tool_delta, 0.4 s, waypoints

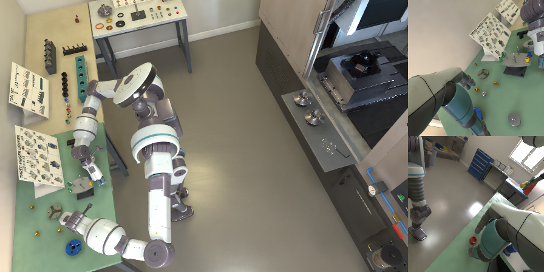R -758 1782 803, 1 100 0, 51 -1 -86, 21, tips 21 29 153, 22 87 155, 9 55 92. L -779 1610 466, -1 100 0, 95 1 -31, 119, tips 21 14 152, 30 -130 154, 6 -130 154. Base. Camera 1805, -4 84 53, 100 5 0

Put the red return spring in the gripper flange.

R500500502500500500501t500500500i500500500m500500500 L500500500501500499500 B500500500
